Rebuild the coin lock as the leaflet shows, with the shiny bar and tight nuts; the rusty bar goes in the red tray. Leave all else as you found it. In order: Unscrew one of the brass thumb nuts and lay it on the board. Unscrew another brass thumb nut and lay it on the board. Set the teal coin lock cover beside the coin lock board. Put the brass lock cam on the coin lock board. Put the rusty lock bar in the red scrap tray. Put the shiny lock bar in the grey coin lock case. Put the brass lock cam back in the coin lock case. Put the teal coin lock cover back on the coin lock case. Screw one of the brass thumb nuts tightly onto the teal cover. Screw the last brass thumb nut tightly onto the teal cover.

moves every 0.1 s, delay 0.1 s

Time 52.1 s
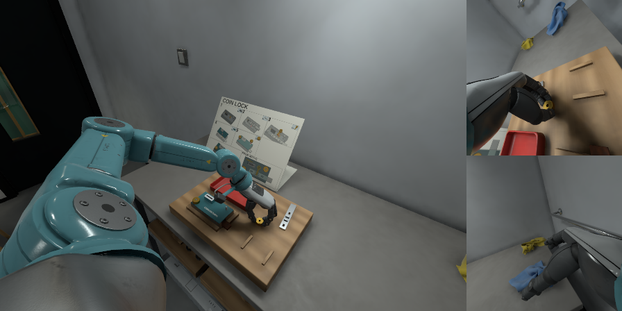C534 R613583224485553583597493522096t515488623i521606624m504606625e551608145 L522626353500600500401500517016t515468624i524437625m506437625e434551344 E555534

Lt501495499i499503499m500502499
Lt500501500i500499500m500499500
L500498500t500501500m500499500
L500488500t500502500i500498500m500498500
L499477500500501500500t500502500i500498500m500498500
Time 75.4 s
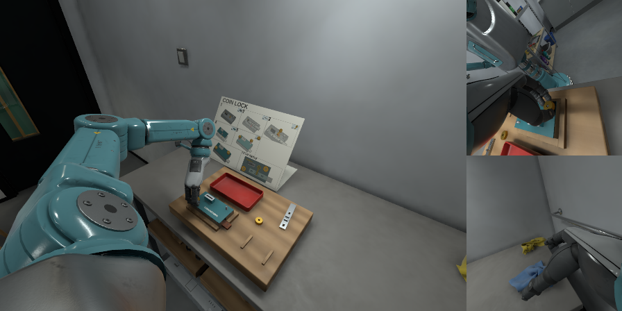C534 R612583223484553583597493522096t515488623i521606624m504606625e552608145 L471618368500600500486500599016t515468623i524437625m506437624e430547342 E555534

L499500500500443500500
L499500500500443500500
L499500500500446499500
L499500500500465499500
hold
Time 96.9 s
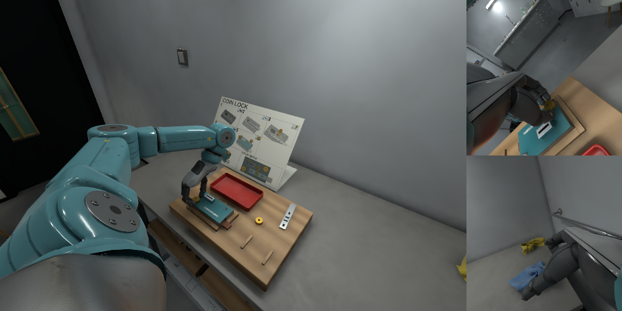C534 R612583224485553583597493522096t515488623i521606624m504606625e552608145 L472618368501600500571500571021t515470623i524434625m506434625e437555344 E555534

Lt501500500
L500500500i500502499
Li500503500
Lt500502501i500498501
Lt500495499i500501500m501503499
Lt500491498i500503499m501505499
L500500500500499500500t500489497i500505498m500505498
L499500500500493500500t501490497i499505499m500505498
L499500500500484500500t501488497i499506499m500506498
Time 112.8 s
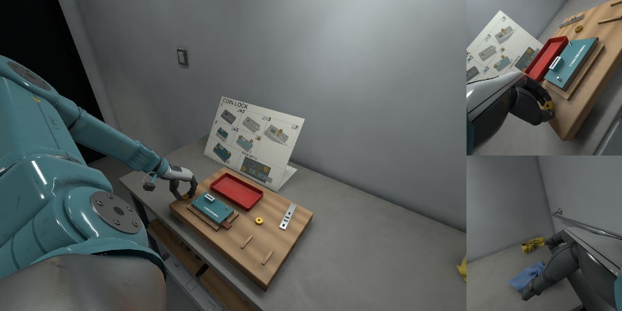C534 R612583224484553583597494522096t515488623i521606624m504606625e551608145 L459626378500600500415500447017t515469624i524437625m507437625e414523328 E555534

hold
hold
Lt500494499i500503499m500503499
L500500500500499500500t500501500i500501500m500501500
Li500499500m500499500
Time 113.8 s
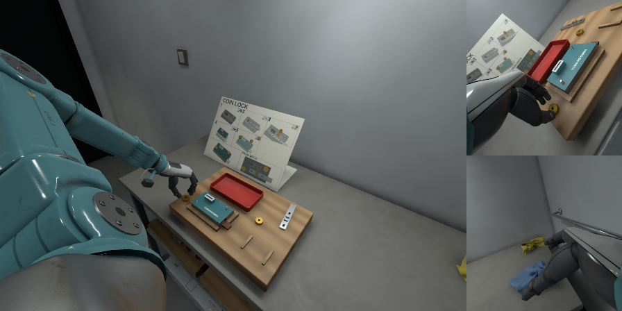C534 R612583224485553583597494522096t515488623i521606624m504606625e551608145 L459618377500600500413500451026t515473624i524433625m507432626e415517326 E555534

L508479497500529500500e505496503
L512491496500542500500i500499500e508511513
L514499496500549500500e510523520
L515501495499551500500
L514500494499551501500
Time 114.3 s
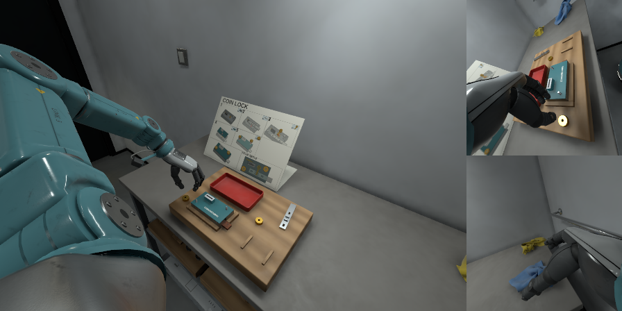C534 R612583224485553583597493522096t515488623i521606624m504606625e552608145 L466612375500600500402500522030t515476624i524431625m507430626e419522332 E555534

L514501494500551501500
L514501495500551500500
L514501495499551500500
L514500495499551500500
L515500495500551501500
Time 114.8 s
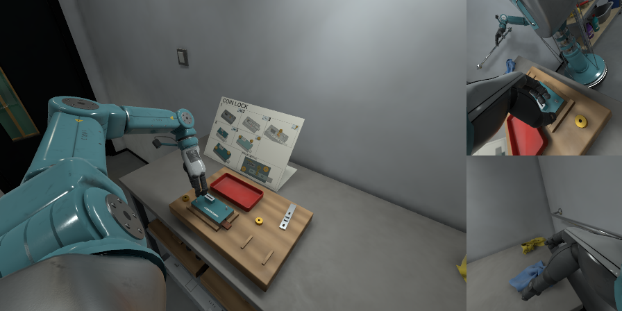C534 R612583224484553583597494522096t515488623i521606624m504606625e552608145 L473613373501600500460501591030t515476624i524431625m507430626e429546341 E555534

L516500494501551501500e531537511
L516500494501551500500e530522510
L514499495500546500500e525505509
L513499496500541501500e521492509
L510499497500534500500e516488508
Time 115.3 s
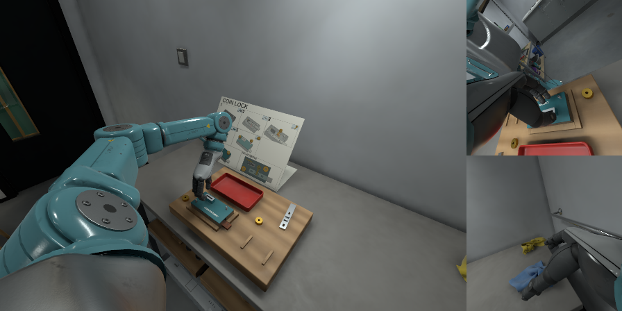C534 R612583224485553583597493522096t515488623i521606624m504606625e552608145 L480612370500600500543500590030t515476624i524431625m507430626e442554346 E555534

L508500497500526500500e510491505
L504500498500515500500e505495502
L502500499500506500500e502498501
L500500500
hold
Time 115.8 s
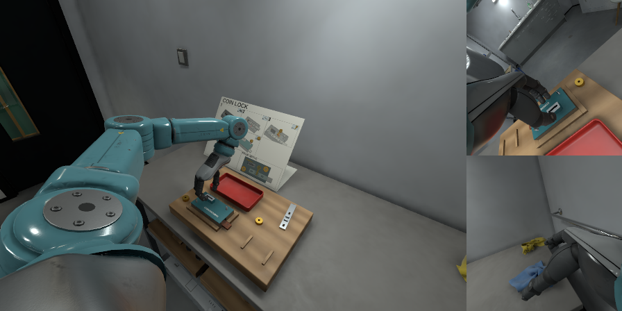C534 R612583223484553583597494522096t515488623i521606624m504606625e552608145 L482612370500600500565500576030t515476624i524431625m507430626e445552348 E555534

hold
hold
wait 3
L500506500
L501511500
L501512500
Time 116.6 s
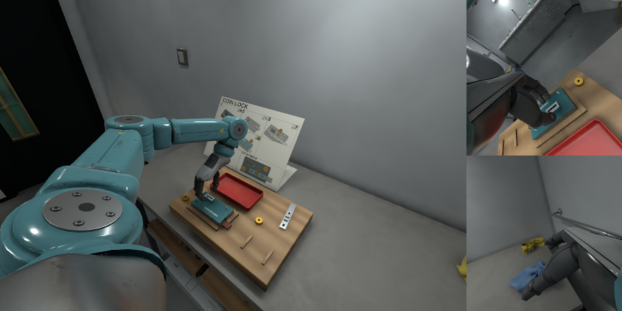C534 R612583223485553583597493522096t515488623i521606624m504606625e552608145 L482614370500600500564500577030t515476624i524431625m507430626e445552348 E555534

L501510500
L500508499
L500506500
L500504500
hold
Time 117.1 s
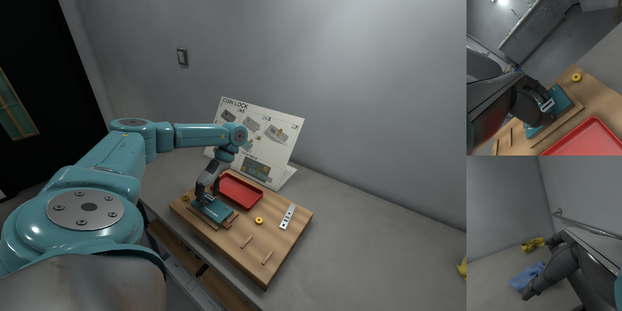C534 R612583223484553583597494522096t515488623i521606624m504606625e552608145 L482618369500600500564500577030t515476624i524431625m507430626e446554348 E555534

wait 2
Lt501495500i500505500m500506500
hold
Li500505500m500506500
Lt500496500i500505500m500506500
Lt500496500i500505500m500506500
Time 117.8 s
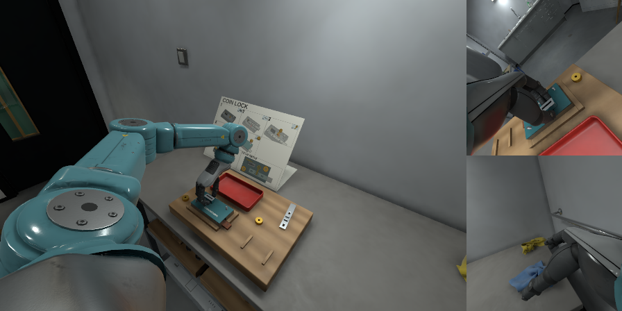C534 R612583223485553583597494522096t515488623i521606624m504606625e552608145 L482618369500600500564500577020t515471624i524436625m507437626e446554348 E555534

Li500505500m500506499
Lt500496500i500506500m500501499
Lt500497499i499503499m499504498
Lt501487496i498506497m499508496
Lt502478491i497511495m499513494
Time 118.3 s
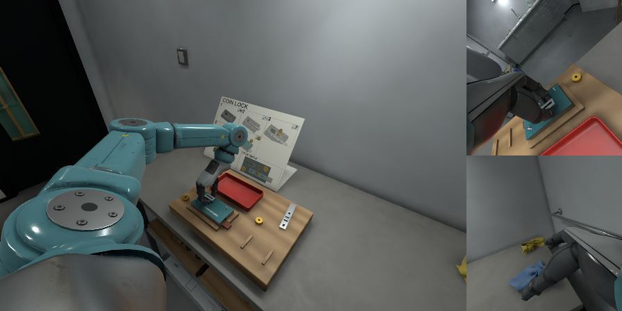C534 R612583223485553583597494522096t515488623i521606624m504606625e552608145 L482618369500600500564500577012t515467624i524440625m506440625e446554348 E555534

Lt503476490i498512495m499514494
Li498512496
hold
Lt502477491
hold
L501499500
L501495500
L500490500
L500487501
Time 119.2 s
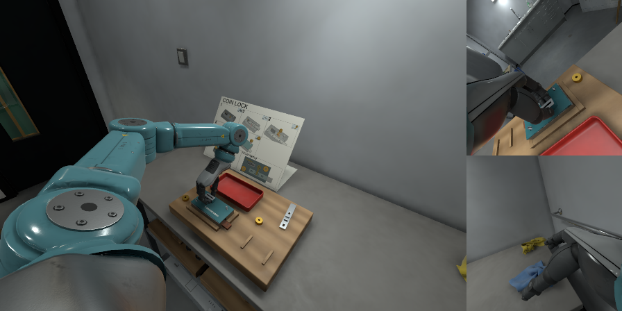C534 R612583223484553583597494522096t515488623i521606624m504606625e552608145 L482616369500600500564500576010t515466624i523441625m506441626e446553348 E555534

L501487499
L508487493
L516488485
L525492476
L532497468
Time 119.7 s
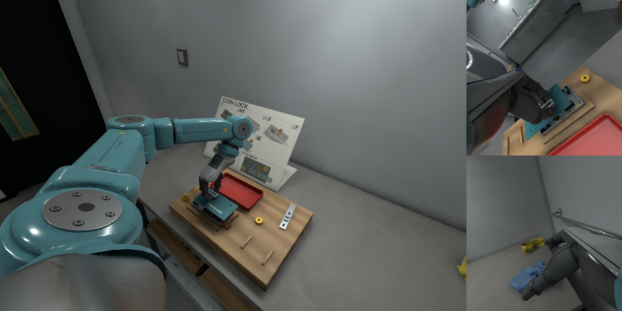C534 R612583223485553583597493522096t515488623i521606624m504606625e552608145 L488610364500600500564500576010t515466624i523441625m506441626e447552348 E555534

L535500465e517504503
L535500465
L535500465e522503503
L535501465e526502503
L534502467
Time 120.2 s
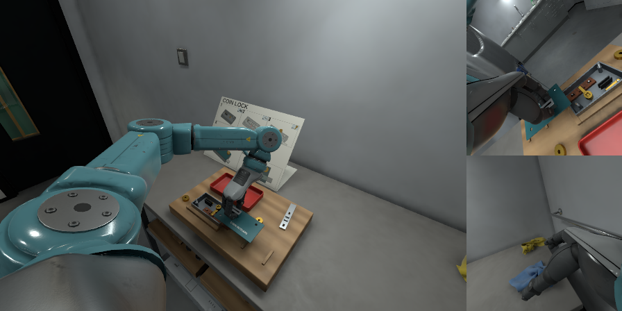C534 R612583224485553583597493522096t515488623i521606624m504606625e552608145 L507611345500600500564500576010t515466624i523441625m506441626e458555350 E555534

L531505470
L520515480
L510524490
L503524497
L501519499
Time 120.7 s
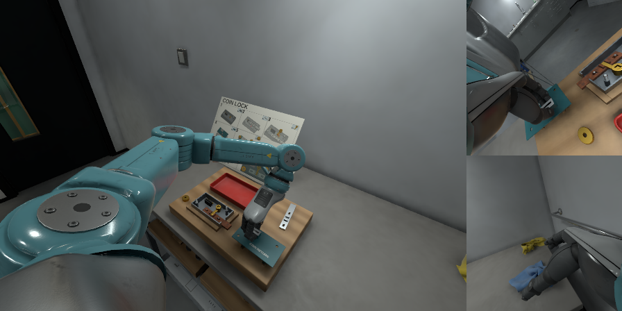C534 R612583224485553583597494522096t515488623i521606624m504606625e552608145 L516619336500600500564500577010t515466624i523441625m506441626e467560349 E555534

L500513500
L500508500
L500504500
hold
hold
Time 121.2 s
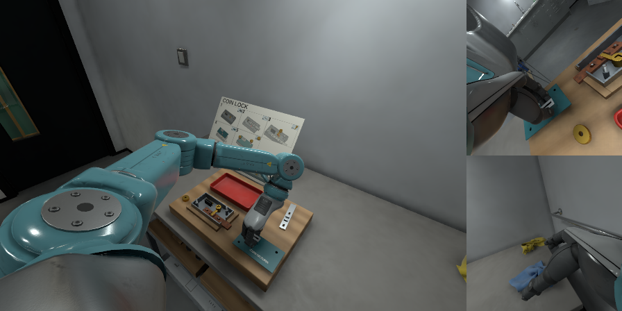C534 R612583224485553583597493522096t515488623i521606624m504606625e551608145 L516623336500600500564500577010t515466624i523441625m506441626e467561349 E555534

hold
Lt501488496i499506498m500507497
L500500500500499500500t500501500i500501500m500501500
Li500499500m500499500
L500498501500500500500t500501500i500498500m500498500
L500490500t500501500i500497500m500497500
L500481500t500502500i500497500m500497500
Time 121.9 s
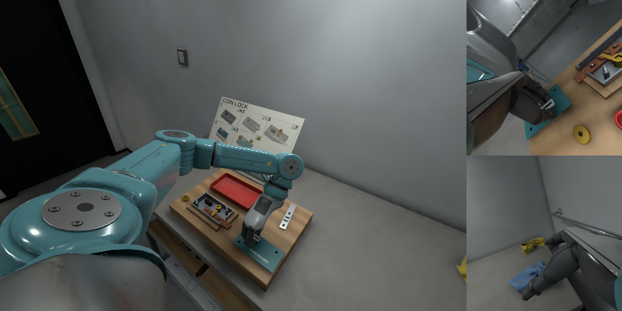C534 R612583224484553583597494522096t515488623i521606624m504606625e551608145 L516622336500600500564500577016t515469624i523439625m507439626e467561349 E555534

L500479500t500507500i500493500m500492500
L500483500t500505500m500494499
L500490500
hold
hold
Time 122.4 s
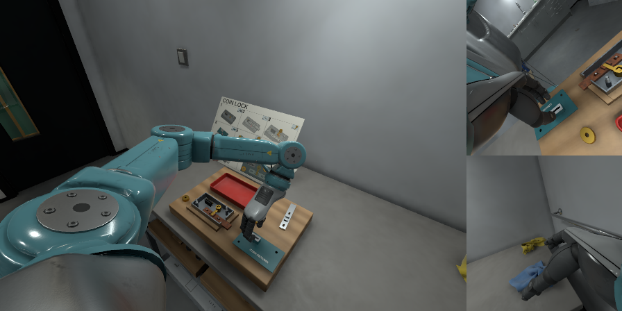C534 R612583224484553583597494522096t515488623i521606624m504606625e551608145 L516615336500600500564500577028t515474624i523432626m507432625e466558350 E555534

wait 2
Lt500504501i500494501m499504498
Lt500515502i498482502m499516486
Lt500528501i496471500m499523469
Lt501532498i495470497m500518459
Lt501524497i494480496m501508466
Lm501503484
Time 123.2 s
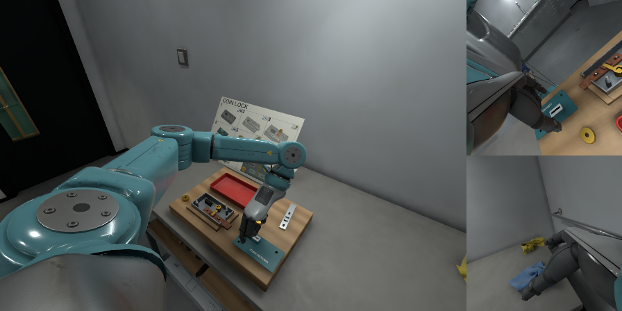C534 R612583224485553583597494522096t515488623i521606624m504606625e551608145 L516615336500600500564500577062t515504625i519399625m505456587e466558350 E555534

Li497498499m500501494
Lm500500497
Lm500499497
hold
hold
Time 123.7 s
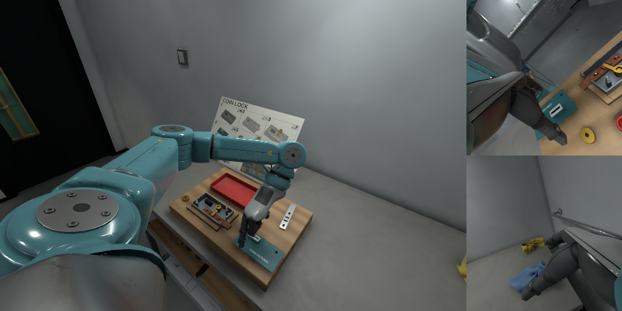C534 R612583224485553583597494522096t515488623i521606624m504606625e551608145 L516615336500600500564500577072t515512623i515395624m506456575e466558350 E555534

hold
Li500502501
L498498502500497500500t500494502i500512502
L495497505500493500500t500489501i500517501
L491498509500488500500t500489501
L488499512500484500500t500489500i500510500
L486500514500482500500t500489500i500511500
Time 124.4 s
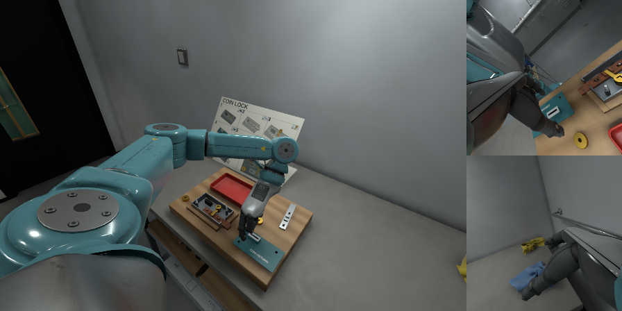C534 R612583224484553583597494522096t515488623i521606624m504606625e551608145 L513614339500600500551500586051t516500625i515413625m506456575e461557350 E555534

L486500515500481500500t500488500i500513500
L486500515500481500500t500489500i500512500
L485500515500480500500t500490500i500511500
L485500515500480500500t500490500i500504500
L486500515500480500500t500491500i500504500
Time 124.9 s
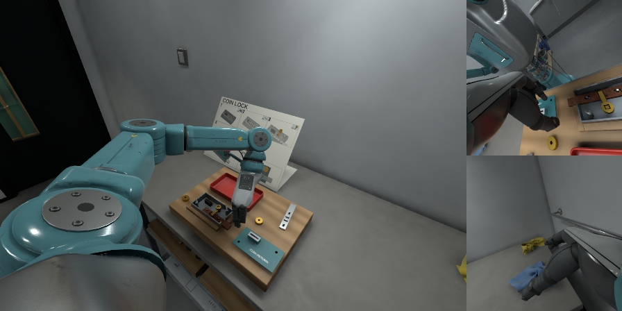C534 R612583224484553583597494522096t515488623i521606624m504606625e551608145 L505614347500600500518500598026t515484625i515430625m506456574e449554348 E555534

L486500515500481500500t500498500i500501500
L486500515500481500500t500496499i500509499m500500499
L485500515500480500500t500498500i500501500m500501500
L485500515500480500500t500496499i500503499m500501500
L486500515500481500500t500486497i501510497m500500498
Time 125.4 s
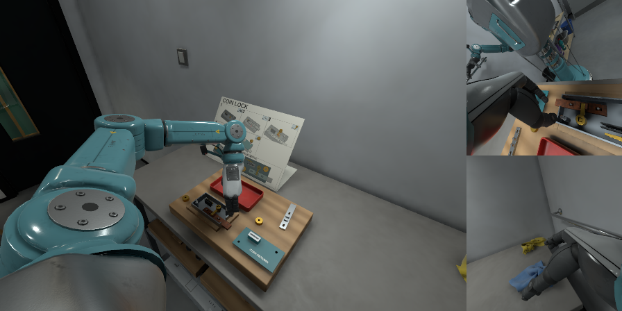C534 R612583224484553583597494522096t515488623i521606624m504606625e551608145 L498614355500600500482500598017t516477624i516433625m506457574e439550346 E555534

L486500515500481500500t499500500i500499500m500499500
L486500514500480500500t500493499i500506499m500499499
L486500514500481500500t500504502i499493502m500500501
L488501511500485500500i499495501m500500501
L491502509501489500500t500504501
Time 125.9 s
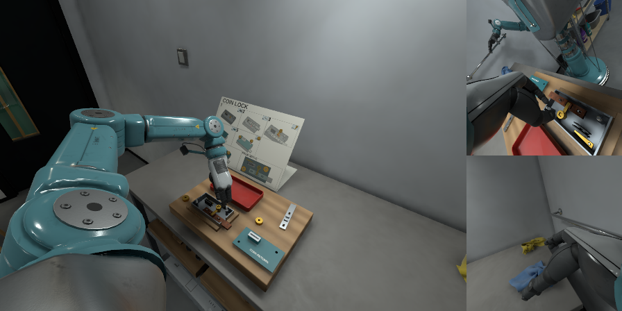C534 R612583224484553583597493522096t515488623i521606624m504606625e552608145 L491614363500600500450500587013t515473624i515435625m506456574e431546343 E555534

L495505505501494500500
L498507502
L500506500
L501503500500500500500
hold
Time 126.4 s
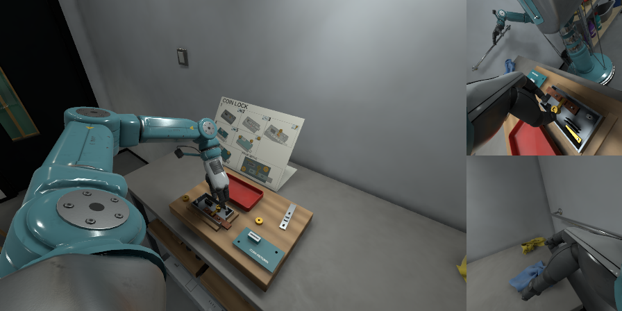C534 R612583224484553583597494522096t515488623i521606624m504606625e551608145 L489616364500600500446500584015t515475624i515432625m506456574e430546342 E555534

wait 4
L500505500
L500511500
L500512500
L500510500
L500509499
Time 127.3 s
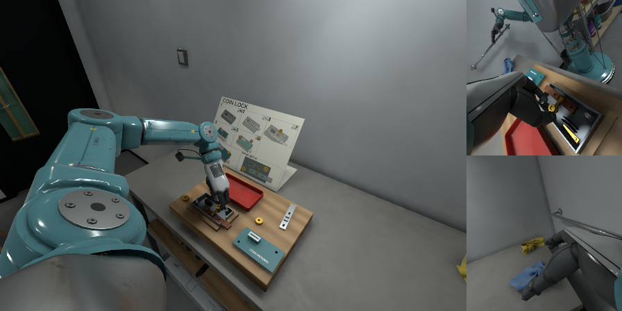C534 R612583224484553583597494522096t515488623i521606624m504606625e551608145 L489620364500600500446500584015t515475624i515432625m506456574e431547343 E555534

L500508499
L500505500
hold
hold
hold
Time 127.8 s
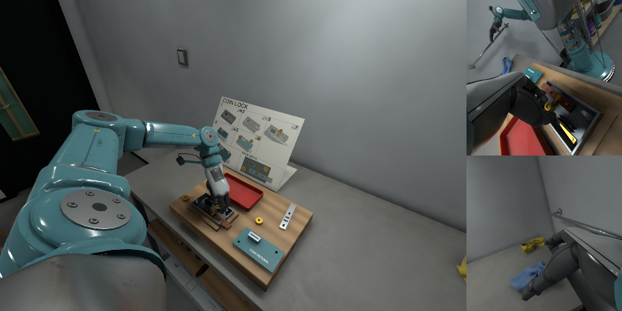C534 R612583224485553583597494522096t515488623i521606624m504606625e551608145 L489623364500600500446500584015t515475624i515432625m506456574e432548343 E555534

Lt500494500i500504500
hold
Li500505500
Lt500495500i500505500
Lt500496500i501505500
Lt500501500i501505500
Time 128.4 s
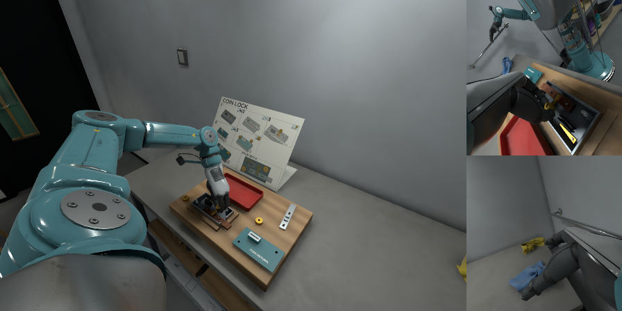C534 R612583224485553583597494522096t515488623i521606624m504606625e551608145 L489623364500600500446500584006t515468625i515438626m506456574e432548343 E555534

Lt500495498i501505498m500500499
Lt501488496i501510496m500500497
Lt502482494i502514494
Lt501484495i502514495m500500497
Lm500500497
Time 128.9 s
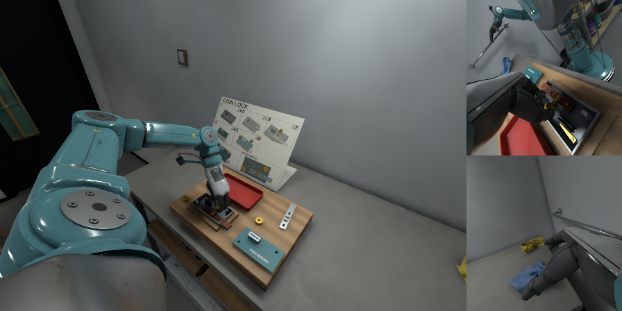C534 R612583224484553583597494522096t515488623i521606624m504606625e551608145 L489623364500600500446500584004t515467624i516440625m506456571e432548343 E555534

Lm500500497
Lm500500497
hold
Lt502485495m500500497
L500499500
L500495500
L500490500m500500497
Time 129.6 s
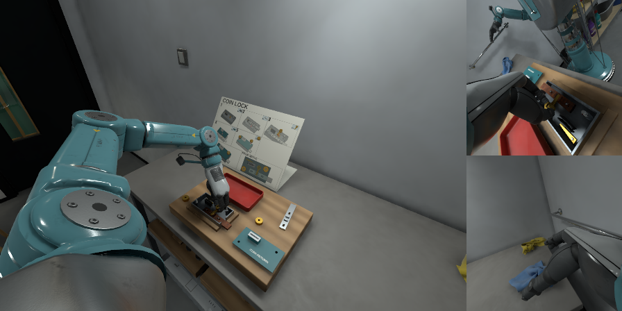C534 R612583224484553583597494522096t515488623i521606624m504606625e551608145 L489623364500600500446500584004t515467624i516440625m506456566e431547343 E555534

L500485500
L502483500
L513483501500501500500
L527485501499503500500
L541491502499505500500
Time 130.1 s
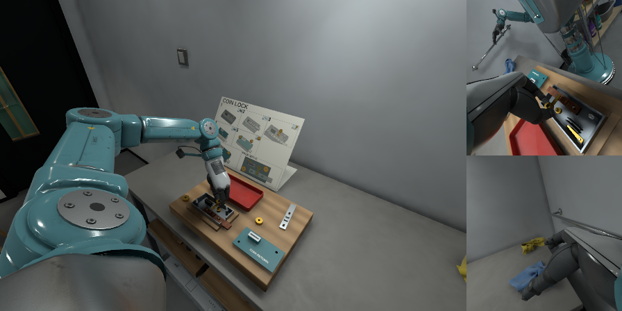C534 R613583224485553583597493522096t515488623i521606624m504606625e552608145 L493615364500600500446500584004t515467624i516440625m507456563e434547344 E555534

L549497503500506500500e540515514
L553500503500506500500e547513513
L554500503501506500500
L553501502501506500500
L549503502500506500500
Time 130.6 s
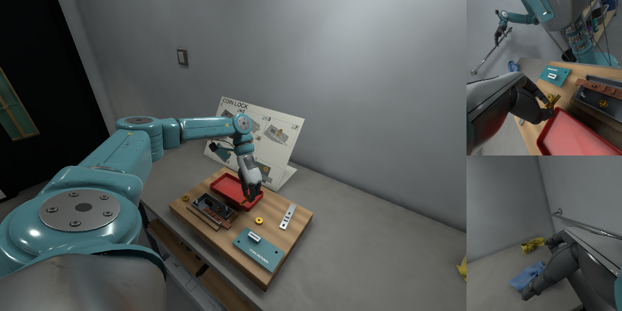C534 R612583224485553583597493522096t515488623i521606624m504606625e552608145 L519613365500600500456500590004t515467624i516440625m507456563e458555350 E555534

L536513502500504500500
L521523501501502500500
L508526501501501499500
L502523500
L500516500
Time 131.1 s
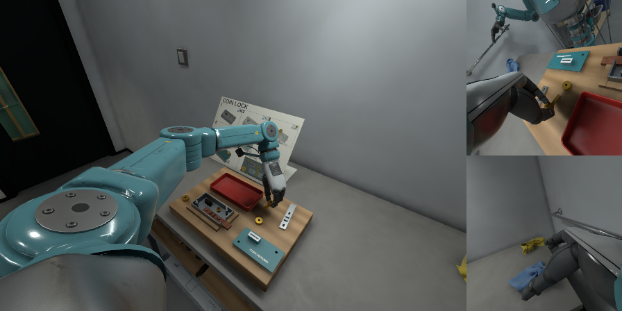C534 R612583224485553583597494522096t515488623i521606624m504606625e552608145 L532622366500600500461500592004t515467624i516440625m507456563e472560349 E555534

L500510500
hold
L500502500
hold
hold
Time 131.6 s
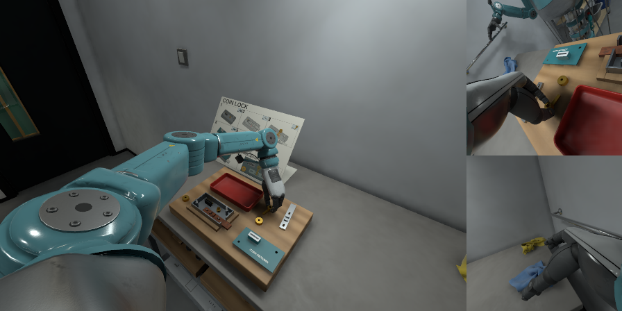C534 R612583224485553583597493522096t515488623i521606624m504606625e551608145 L532626366500600500461500592004t515467624i516440625m507456563e473562348 E555534

hold
Lt501493498i501507498
L500500500500499500500t500501500i500501500
Li500499500
L500498500500500500500t500501500i500498500
L500493500t500501500i500498500
L500486500t500502500i500498500
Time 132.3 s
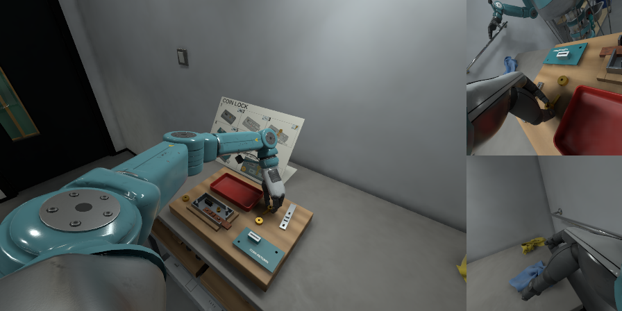C534 R612583224484553583597494522096t515488623i521606624m504606625e551608145 L532626366500600500460500592008t515469624i515437625m507456563e472561349 E555534

L500479500t500505500i500495500m500500502
L500477500m500501507
L499481500
L500486500t500502500m500499505
L500493500m500499504
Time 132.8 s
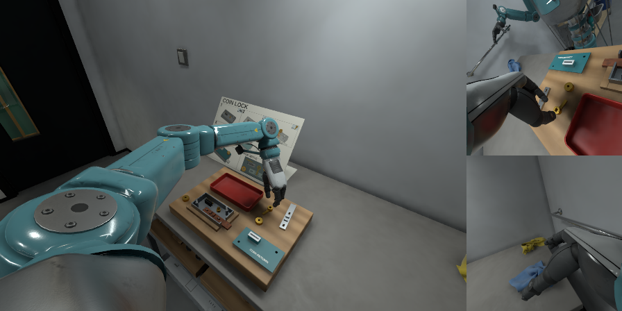C534 R612583224484553583597493522096t515488623i521606624m504606625e551608145 L532616366500600500461500592015t515474624i515432625m507457570e470557350 E555534

Lm500501503
Lm500501503
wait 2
Lt500501501i499498501
Lt500509502i499489502
Lt500522502i499476501
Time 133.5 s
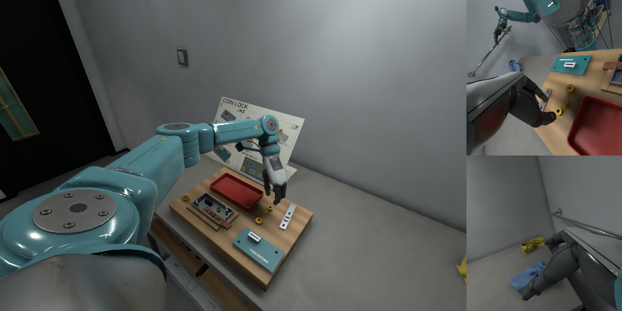C534 R612583224484553583597494522096t515488623i521606624m504606625e551608145 L532615366500600500460500592017t515476625i515430626m507457574e470557350 E555534

Lt500531499i500469498
Lt501528497i501474497
hold
Lt500508498
hold
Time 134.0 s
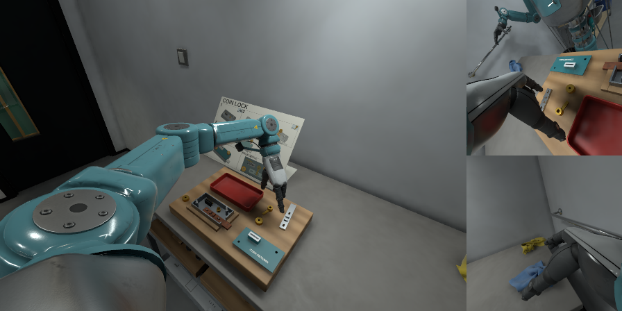C534 R612583224485553583597494522096t515488623i521606624m504606625e551608145 L532615366500600500460500592069t516510624i515395624m507457574e470557350 E555534

hold
L495500499500508500500t500495501i500506501
L489500498500517500500t500489501i500512501
L484500497500526500500t500488501i500512501
L480500496499533501500t500489499i500508498
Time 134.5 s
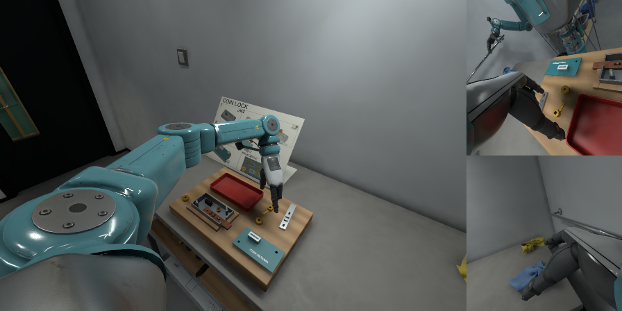C534 R612583224485553583597494522096t515488623i521606624m504606625e551608145 L528615365501600500481500598055t515502624i515408626m507457574e472557350 E555534

L478500496499537501500t500490494i500508490
L478500496500537501500t500488486i500511483
L477500496500537501500t500489484i500510484
L477500496499537501500t501491488i501509491e496490502
L477500495499538500500t501489494i501510497e493483504
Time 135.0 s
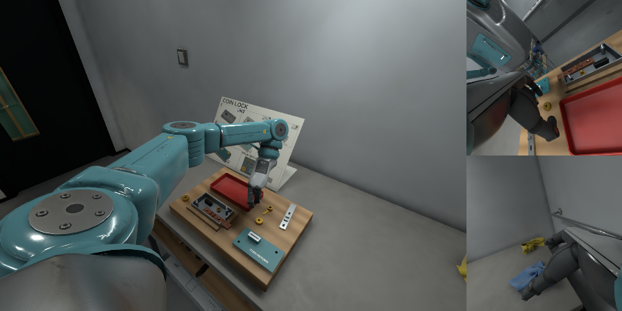C534 R612583224484553583597494522096t515488623i521606624m504606625e552608145 L516615363499600499547501588029t516484609i516423608m507457574e473555350 E555534

L477500496500538500500t501490498i501511500e491480504
L477500496500537501500i501505500e489481503
L477501496499537501500t500498500i500500499e488482502
L477501496499537501500t500502499i501502499m500500499e484485501
L477500496500537501500t499504499i500502500m500499500e479490500
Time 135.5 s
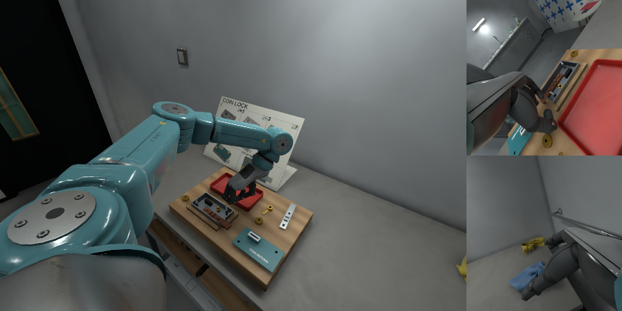C534 R612583224485553583597493522096t515488623i521606624m504606625e551608145 L504615361498600499592502538016t517476607i517432607m507457574e466545351 E555534

L476500496500537501500t500498500e475495499
L476500496500537501500e472498498
L477500497500537501500t501496500e471497497
L477500497500537501500t500500499i500502499
L478500497500536501500t501497498i501505498m500500498
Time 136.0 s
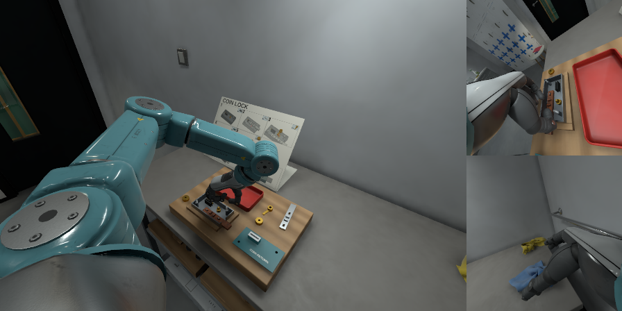C534 R612583224484553583597494522096t515488623i521606624m504606625e551608145 L492615359497600501596503471014t517474606i517434607m507456574e451543350 E555534

L479501496500533501500t500500499i500501500m499500500
L484501497500525500500t500496500i500502500m500500499
L489500498500517500500t500500501i499497501m500500502
L495500499500508500500
hold
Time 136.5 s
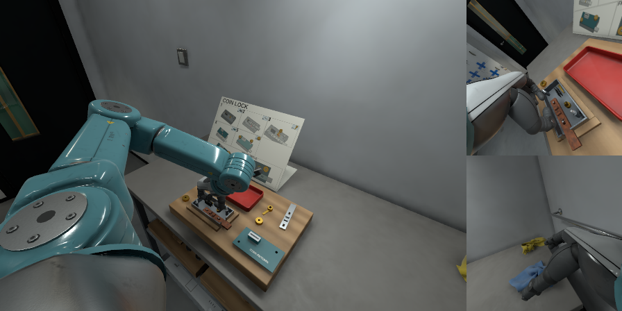C534 R612583224484553583597493522096t515488623i521606624m504606625e552608145 L484615358498600502576503436012t517472606i517435607m506456574e438544346 E555534

L500500500500500500500
hold
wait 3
L500509500499500499500
L500517501
L499522501498500498500
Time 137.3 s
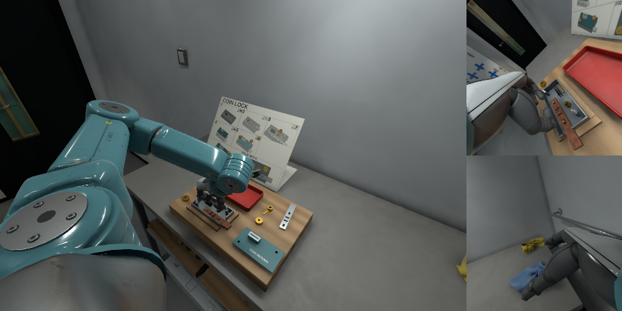C534 R612583224485553583597493522096t515488623i521606624m504606625e552608145 L484617358498600502576502435012t517472606i517434607m506456575e438544346 E555534

L499521500498500498500
L499517500
L500512500500500499500
L500510500
L500508500
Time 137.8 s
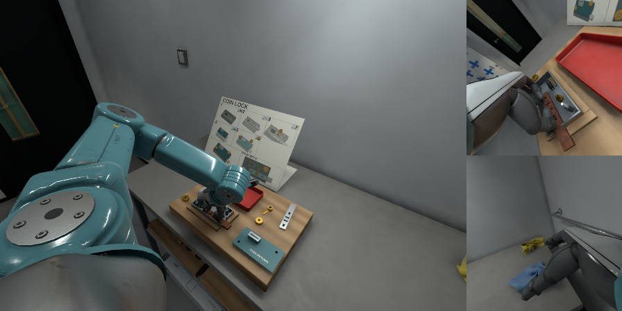C534 R612583224484553583597494522096t515488623i521606624m504606625e551608145 L484626358501600500576499435012t517472606i517434607m506456575e440546347 E555534

L500505500
Li500500501
hold
Lt500500501
hold
Lt500495500i500504501
hold
Li500504501
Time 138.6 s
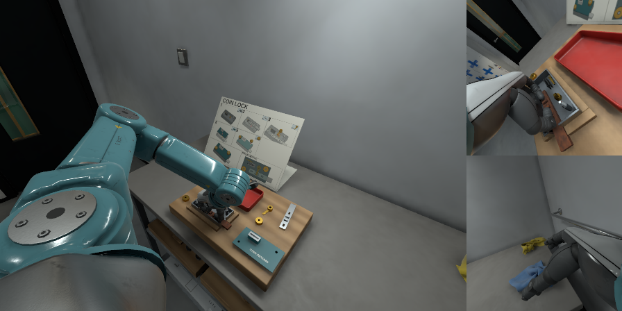C534 R612583224484553583597494522096t515488623i521606624m504606625e551608145 L484628358501600500576500435009t517470606i518436607m506456575e440546347 E555534

Lt500502500i500504500
Lt500500499i500502499m500500499
Lt501495497i501506497m500500497
Lt502489495i502509495
Lt501488495i502510495m500500497
Lt501487495i502512495m500500497
